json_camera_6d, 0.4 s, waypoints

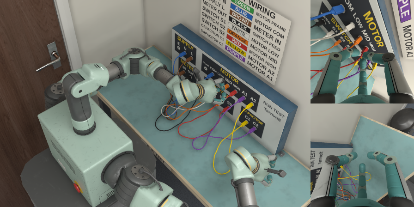R 385 230 1403, 56 23 79, -62 76 21, 29, tips 0 -23 146, 20 12 146, -20 11 146. L 266 -51 1635, 69 -4 72, 40 -81 -42, 13, tips 0 10 141, 16 -7 144, -16 -6 144. Base. Camera 1411, -3 -67 -75
{"right": {"position": [0.385, 0.230, 1.403], "rotation": [0.554, 0.609, -0.568, -0.616, 0.759, 0.212], "gripper": 0.029, "thumb": [0.000, -0.023, 0.146], "index": [0.020, 0.012, 0.146], "middle": [-0.020, 0.011, 0.146]}, "left": {"position": [0.266, -0.051, 1.635], "rotation": [-0.607, -0.580, 0.544, 0.398, -0.814, -0.423], "gripper": 0.013, "thumb": [0.000, 0.010, 0.141], "index": [0.016, -0.007, 0.144], "middle": [-0.016, -0.006, 0.144]}, "base": [0.000, 0.000, 0.000]}

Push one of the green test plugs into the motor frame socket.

{"right": {"position": [0.385, 0.229, 1.404], "rotation": [0.554, 0.608, -0.569, -0.616, 0.759, 0.211], "gripper": 0.029, "thumb": [0.000, -0.023, 0.146], "index": [0.020, 0.012, 0.146], "middle": [-0.019, 0.011, 0.146]}, "left": {"position": [0.149, -0.103, 1.665], "rotation": [-0.568, -0.606, 0.557, 0.164, -0.747, -0.645], "gripper": 0.028, "thumb": [0.000, 0.022, 0.146], "index": [0.019, -0.012, 0.146], "middle": [-0.019, -0.011, 0.146]}, "base": [0.000, 0.000, 0.000]}
